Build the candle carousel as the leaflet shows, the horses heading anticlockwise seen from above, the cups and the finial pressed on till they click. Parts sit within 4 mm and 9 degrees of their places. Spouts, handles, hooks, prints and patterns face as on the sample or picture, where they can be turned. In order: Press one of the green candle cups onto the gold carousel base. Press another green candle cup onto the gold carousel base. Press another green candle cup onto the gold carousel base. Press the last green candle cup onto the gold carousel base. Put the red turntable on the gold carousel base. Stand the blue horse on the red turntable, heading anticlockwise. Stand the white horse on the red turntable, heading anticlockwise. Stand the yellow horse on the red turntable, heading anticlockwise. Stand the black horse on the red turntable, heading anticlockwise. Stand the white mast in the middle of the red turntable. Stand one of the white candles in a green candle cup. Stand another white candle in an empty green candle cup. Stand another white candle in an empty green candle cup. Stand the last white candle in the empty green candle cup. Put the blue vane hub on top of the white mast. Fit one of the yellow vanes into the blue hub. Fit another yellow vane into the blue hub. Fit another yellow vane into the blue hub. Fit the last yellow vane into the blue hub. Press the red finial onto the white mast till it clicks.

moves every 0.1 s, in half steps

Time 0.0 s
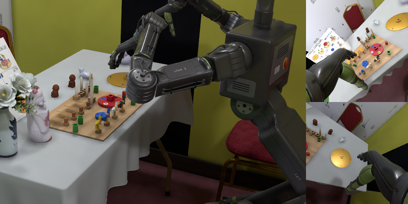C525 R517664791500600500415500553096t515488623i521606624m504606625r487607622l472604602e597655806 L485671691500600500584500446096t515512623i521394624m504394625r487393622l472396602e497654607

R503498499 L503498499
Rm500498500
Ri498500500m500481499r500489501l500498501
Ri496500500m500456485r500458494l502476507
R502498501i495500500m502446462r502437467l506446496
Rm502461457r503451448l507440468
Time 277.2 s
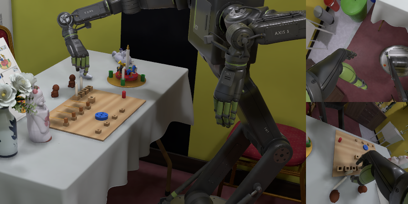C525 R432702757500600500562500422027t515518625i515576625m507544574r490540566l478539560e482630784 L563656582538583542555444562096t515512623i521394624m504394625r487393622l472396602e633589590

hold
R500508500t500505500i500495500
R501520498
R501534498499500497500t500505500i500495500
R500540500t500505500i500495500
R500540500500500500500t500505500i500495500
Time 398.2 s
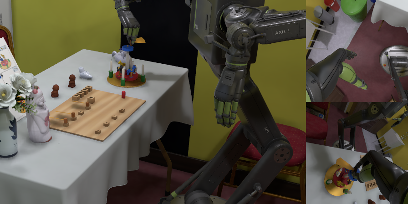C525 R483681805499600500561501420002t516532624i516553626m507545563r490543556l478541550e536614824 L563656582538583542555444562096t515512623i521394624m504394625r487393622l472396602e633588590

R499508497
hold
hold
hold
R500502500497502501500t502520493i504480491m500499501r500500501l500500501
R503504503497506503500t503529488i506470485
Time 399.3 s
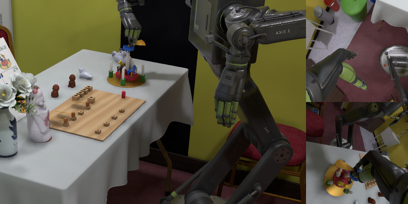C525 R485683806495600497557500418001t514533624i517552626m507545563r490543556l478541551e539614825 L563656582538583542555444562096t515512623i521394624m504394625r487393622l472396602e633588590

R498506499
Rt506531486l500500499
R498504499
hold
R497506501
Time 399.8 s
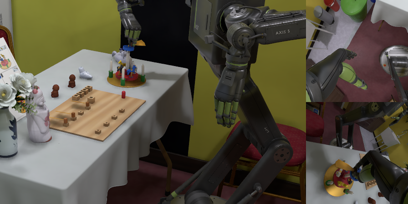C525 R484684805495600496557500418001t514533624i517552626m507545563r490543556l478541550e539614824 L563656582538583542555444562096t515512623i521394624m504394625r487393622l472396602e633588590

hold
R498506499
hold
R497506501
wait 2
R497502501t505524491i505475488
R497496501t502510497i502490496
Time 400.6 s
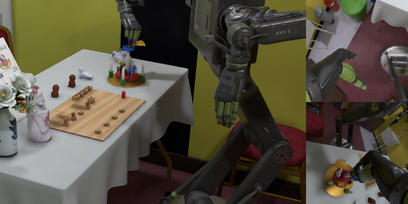C525 R484684805495600496557500418001t514533624i517552626m507545563r490543556l478541550e539614824 L563656582538583542555444562096t515512623i521394624m504394625r487393622l472396602e633589590

Rt500499500i500501500
R498496499t500497500i500502500
R499492497t500495500i499504500
R499484497t500486500i498519499m500499505r500499502l500499501
R500474500t501488500m500500505r500498506l501498505
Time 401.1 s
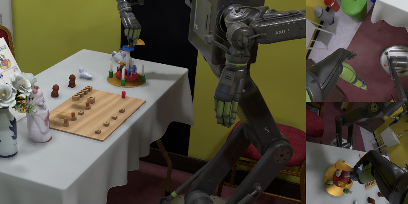C525 R484683806495600497557500418008t514528624i516557626m507545563r490543556l478541550e540614825 L563656582538583541555444562096t515512623i521394624m504394625r487393622l472396602e633589590

R499466497t501496500i499512499m500499504r500499505l501499504
R496470486500502500500i500503500m500498505r500499503l501499506
R493476472t500503500m500499506r500498504
R487484451500504500500i500499500m500500505l500499504
R483490431500508500500r500500502l500500502
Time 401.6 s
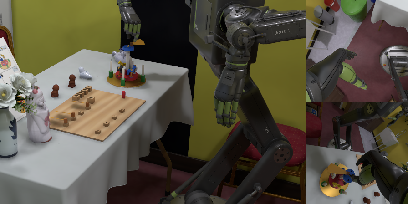C525 R483675800495600497555500417021t515522624i515572625m507543573r490539564l478539558e540614825 L563656582538583541555444562096t515512623i521394624m504394625r487393622l472396602e633588590

R481494413501516498500r500500502
R477494399501524498500r500501502
R477496393501530498500
R478500391499534497500
R473508392498536499500
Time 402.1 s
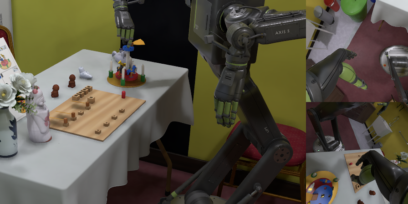C525 R478675774496600499535500406021t515522624i515572625m507544573r490540566l478539559e535613824 L563656582538583541555444562096t515512623i521394624m504394625r487393622l472396602e633588590

R468514394500534500500
R460524400501534498500
R454532404499536497500
R448540411498536499500e424498474
R444546416498536499500e421498467
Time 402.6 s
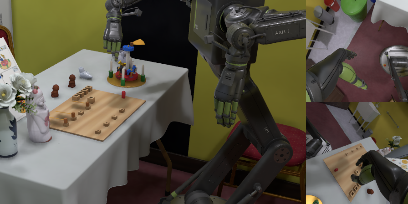C525 R470681749499600500507500400021t515522624i515572625m507544574r490540566l478539559e518612819 L563656582538583542555444562096t515512623i521394624m504394625r487393622l472396602e633588590

R438548420500536500500e417500459
R440552422500536500500e417506451
R439554424499534502500e421508446
R440558429499532502500e422510438
R444560435500526500500e428516433
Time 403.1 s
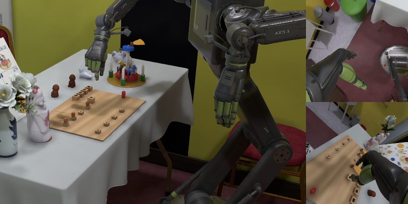C525 R453696726500600500472500404021t515522624i515572625m507544574r490540566l478539559e496614804 L563656582538583541555444562096t515512623i521394624m504394625r487393622l472396602e633589590

R450562443500520500500e437522432
R458558456499512502500e454524444
R468550470e467522455
R482538485e481522470
R493526496
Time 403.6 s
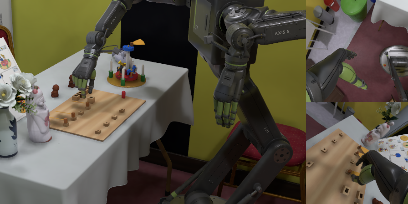C525 R444710714501600500463500407021t515522624i515572625m507544574r490540566l478539559e484620790 L563657582538583542555444562096t515512623i521394624m504394625r487393622l472396602e633589590

R497514501
R499504502
hold
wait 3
R501498503
R503498503
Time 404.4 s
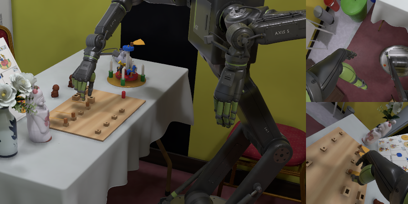C525 R443712714500600500463500407021t515522624i515572625m507544574r490540566l478539559e484621790 L563657582538583542555444562096t515512623i521394624m504394625r487393622l472396602e633588590

hold
R501498503
hold
hold
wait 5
R501510498t500504500i500495500
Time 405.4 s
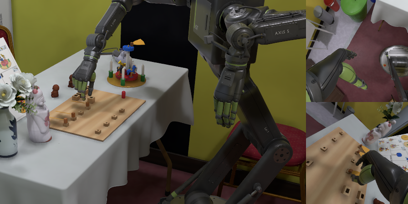C525 R443712715500600500463500407021t515522624i515572625m507544574r490540566l478539559e484621790 L563657582538583542555444562096t515512623i521394624m504394625r487393622l472396602e633588590

R503522497
R503530497t500504500i500495500
R500532500t500504500i500495500
R499524502i500495500
R502512501t500503500i501495500
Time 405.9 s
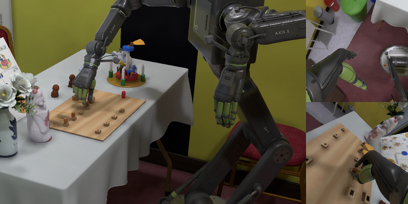C525 R444719714500600500463500407011t515528624i515564625m507544574r490540566l478539559e483625788 L563657582538583542555444562096t515512623i521394624m504394625r487393622l472396602e633588590

R500502500t500504500i501495500
Ri501495500
Rt500504500i500495500
Rt500504500i500495500
Rt500504500i501495500
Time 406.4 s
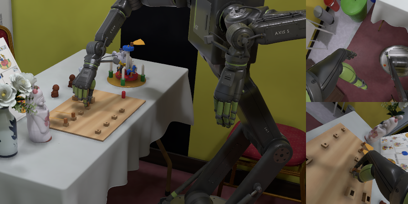C525 R444720714500600500463500407002t515533624i516557626m507544574r490540566l478539559e483626787 L563657582538583542555444562096t515512623i521394624m504394625r487393622l472396602e633588590

Rt500501499i501497499
Rt500506498i501493497m500500499r500500498l501500499
Rt501511496i502489495m500500497r500500497l501500497
Rt501512497
Ri501489496m500500497r500500497l501500497
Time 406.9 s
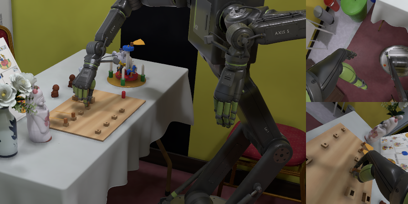C525 R444720714500600500463500407001t515534624i517555625m507544571r490540564l479539557e483626787 L563657582538583542555444562096t515512623i521394624m504394625r487393622l472396602e633588590

R502494501i501489496m500500497r500500497
R502488501m500500497l500500498
R501484503m500500497r500500497l500500498
R501478503
R499472502m500500497r500500497l500501498
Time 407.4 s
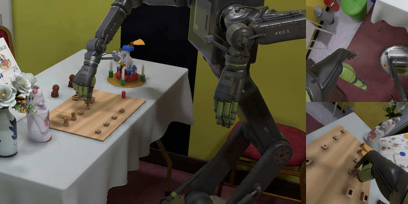C525 R444716714500600500463500407001t515534624i516555625m507544567r491540559l479539554e483624788 L563657582538583542555444562096t515512623i521394624m504394625r487393622l472396602e633588590

R500464500
R501460503m500500497r499501498l500501498
R504456508
R506458519
R511456535t502511496m500501499r500501499l500501499
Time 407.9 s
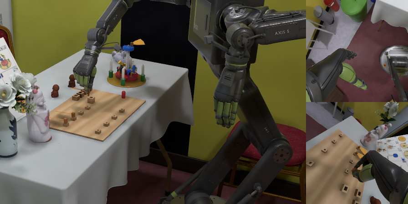C525 R444706716500600500463500407001t515534624i516555625m507544563r490541557l479540551e486618793 L563657582538583542555444562096t515512623i521394624m504394625r487393622l472396602e633588590

R517452554498502499500
R522452571498506499500
R527456583501510498500r500502499
R530462591501514498500
R532468593500520500500
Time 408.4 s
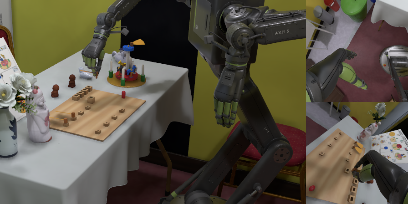C525 R451694738500600499455499411001t516534624i516555625m507545563r490543556l478541551e502613809 L563656582538583542555444562096t515512623i521394624m504394625r487393622l472396602e633588590

R535474596500522500500
R535478594501522498500
R537482597501524498500
R535484594503524499500
R535482594503524499500e602510522
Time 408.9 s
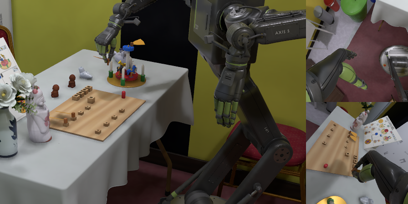C525 R460688764500600500436500423001t516534624i516555625m507545563r490543556l478541551e529613823 L563656582538583542555444562096t515512623i521394624m504394625r487393622l472396602e633588589

R535478594501524498500e604518516
R534474592501522498500e598514510
R534472592501522498500e590508503
R534468592501520498500e585508497
R531466589503516499500e574510493
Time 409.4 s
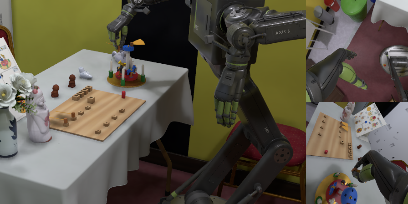C525 R469682787501600500423501436001t516534624i516555625m507545563r490543556l478541551e555617825 L563656582538583542555444562096t515512623i521394624m504394625r487393622l472396602e633589590

R527472581502512501500e556508491
R524480572501506498500e545510492
R521488558e530512493
R514496545e518506496
R507508528
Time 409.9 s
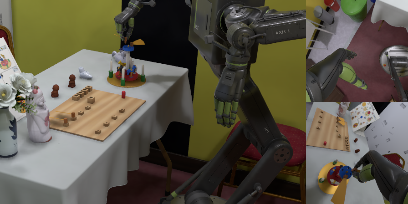C525 R475677806501600500420501441001t516534624i516555625m507545563r490543556l478541551e566619823 L563656582538583542555444562096t515512623i521394624m504394625r487393622l472396602e633589589

R504512514
hold
R498502499
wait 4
R497500497
hold
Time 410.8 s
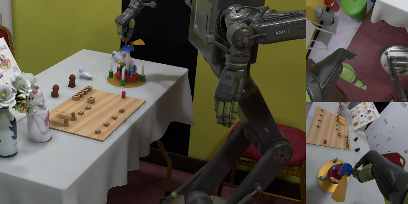C525 R476679807501600501420501440001t516534624i516555625m507545563r490543556l478541551e566619823 L563656582538583542555444562096t515512623i521394624m504394625r487393622l472396602e633589589

R497498497
hold
hold
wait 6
R500500500499500502500
R503502503496498505500
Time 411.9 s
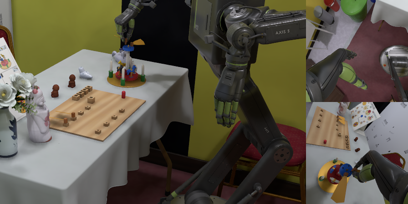C525 R475679807501600501420501440001t516534624i516555625m507545563r490543556l478541551e566619823 L563656582538583542555444562096t515512623i521394624m504394625r487393622l472396602e633589589

R504504506493496508500
R502504505496496505500
R500506500
R499508497
R499508497
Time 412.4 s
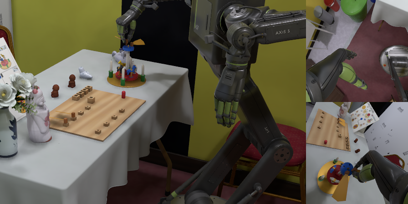C525 R476681807497600498421496439001t516534624i516555625m507545563r490543556l478541551e568621822 L563656582538583542555444562096t515512623i521394624m504394625r487393622l472396602e633589589

R498508499
R498508499
hold
hold
R499500497t501512497i502488496
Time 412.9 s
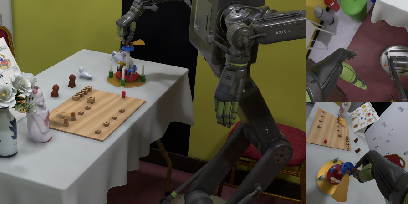C525 R476682807497600498421496439001t516534624i516555625m507545563r490543556l478541551e568621822 L563656582538583542555444562096t515512623i521394624m504394625r487393622l472396602e633589589

R496502499499502496500t502520493i504480491m500500501r500500501l500500501
R491506501497506490500t504528487i506472485
R489508501497506490500t504529487
R492506499498504493500i506472485
R496504501i506471485m500500499r499500499
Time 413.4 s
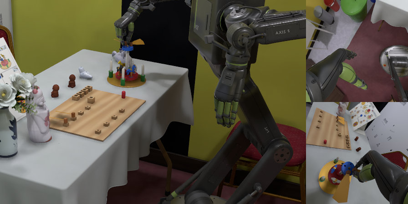C525 R475683808503600496419500442000t515535624i516555625m507545564r490543557l478541551e564620823 L563656582538583542555444562096t515512623i521394624m504394625r487393622l472396602e633589589

R498504499l500500499
R500506500
hold
R498506499
R499508497
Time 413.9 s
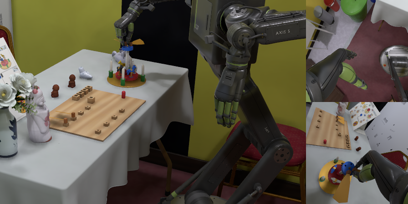C525 R475684808503600496419500442000t515535624i516555625m507545563r489543556l478542551e564620823 L563656582538583542555444562096t515512623i521394624m504394625r487393622l472396602e633589589

hold
hold
R502508501
R502510501
hold
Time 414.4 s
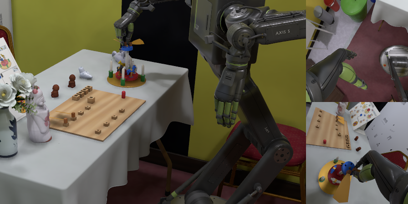C525 R475684808503600496419500442000t515535624i516555625m507545563r489543556l478542551e564620823 L563656582538583542555444562096t515512623i521394624m504394625r487393622l472396602e633589589

hold
R500502500t503519493i504480491
R501496498t501505499i501495499
R501496498t500499500i500501500
R500496500t500497500i500503500
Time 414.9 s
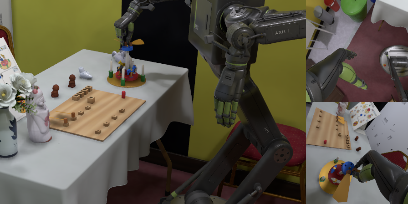C525 R475683808503600496419500442003t515533624i516557626m507545563r489543556l478542551e564620823 L563656582538583541555444562096t515512623i521394624m504394625r487393622l472396602e633589589

R498492499t500494499i499508499m500500501r500500501l500500501
R498484499t500486500i499517499m500499505r500498504l501499504
R499474497t500490501i499513500m500499504r500499503l501497504
R495466496t500495500m499499507r500498506l501499504
R487472487i500501500m499500506r500500504l500500503
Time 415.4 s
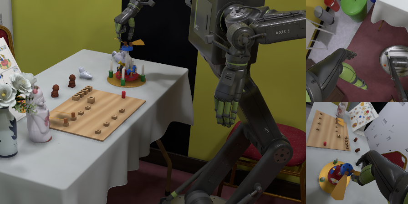C525 R475678807503600496419500442021t515522624i515572625m506543569r490541561l478540555e565618823 L563656582538583541555444562096t515512623i521394624m504394625r487393622l472396602e633589589

R479482474t500501500m500500506r500500504l501500503
R468490457m500500502e471498505
R457496441m500500502r500500502l501500502e458496507
R445500424500496500500l500500502e441492507
R439504414500492500500r500500501
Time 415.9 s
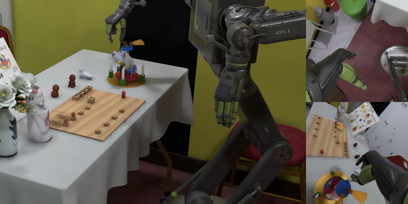C525 R464676792504600496420500440020t515522624i515572625m506543574r490541565l478539559e555617825 L563656582538583542555444562096t515512623i521394624m504394625r487393622l472396602e633588589

R435508410502490501500r500499501
R438514409502486501500
R439516407499484502500
R439518407499484502500
R440524408501484503500
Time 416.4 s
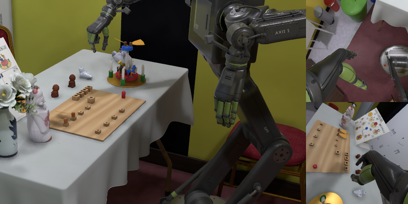C525 R448681767504600497429501430020t515522624i515572625m506543574r490540566l478539560e528612822 L563656582538583542555444562096t515512623i521394624m504394625r487393622l472396602e633588589

R444528409501484503500
R447532408501482503500
R449534409501482503500
R453538408501484503500
R459540408501484503500
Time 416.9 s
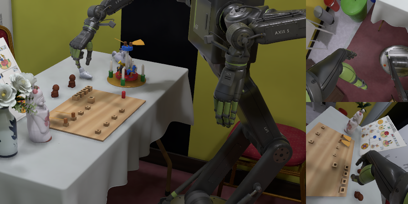C525 R435691742503600499441501419020t515522624i515572625m506543574r490540566l478539560e502613809 L563656582538583542555444562096t515512623i521394624m504394625r487393622l472396602e633588589

R465542406501484503500
R467542404499484502500e428518427
R473538400499482502500
R480534398501482503500
R485526396501484504500
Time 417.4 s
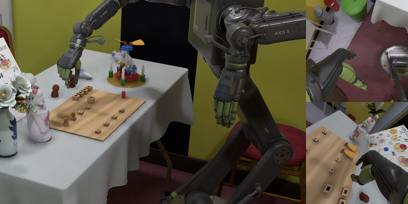C525 R428701718503600500454501411020t515522624i515572625m506543574r490540566l478539560e483619789 L563656582538583541555444562096t515512623i521394624m504394625r487393622l472396602e633589590

R489522395499486504500
R494518392499488502500
R498516394500492500500
R501514397499496502500
R505514405
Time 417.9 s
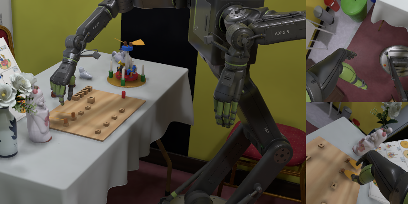C525 R427707686501600500462500407020t515522624i515572625m506543574r490540566l478539560e473624766 L563657582538583542555444562096t515512623i521394624m504394625r487393622l472396602e633589590

R506516422
R505518442
R503520465
R501518484
R501510496
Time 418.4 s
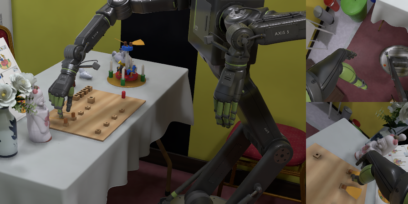C525 R428712674501600500462500407020t515522624i515572625m506543574r490540566l478539560e472628753 L563657582538583542555444562096t515512623i521394624m504394625r487393622l472396602e633589590

hold
hold
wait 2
R501496503
R502496505
hold
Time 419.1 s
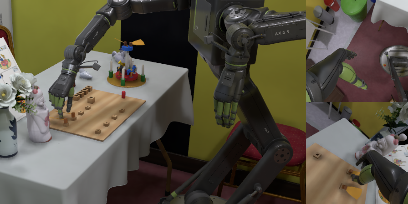C525 R428712674501600500462500407020t515522624i515572625m506543574r490540566l478539560e472628753 L563657582538583542555444562096t515512623i521394624m504394625r487393622l472396602e633589590

hold
hold
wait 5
R502508501t500504500i500496500
R502520501500498500500
R503530499t500504500i500496500
